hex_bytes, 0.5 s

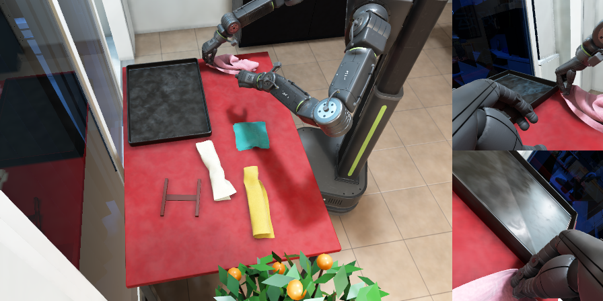R -66 1124 1327, -3 100 -4, -95 -4 -31, 0, tips 13 33 106, 20 38 104, 6 43 107, -9 36 47, -18 35 43. L 89 1018 1100, 0 80 60, 94 21 -27, 25, tips 13 -21 104, 20 -58 105, 5 -58 105, -9 -34 56, -18 -33 50. Base. Camera 1161, 1 81 59, 100 -1 0

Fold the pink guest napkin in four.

80D7F97867E681E803FFF800800800800800800800800800800800800800800800800800800800800800AFE800800800800800800800800800800800800800800800800800800
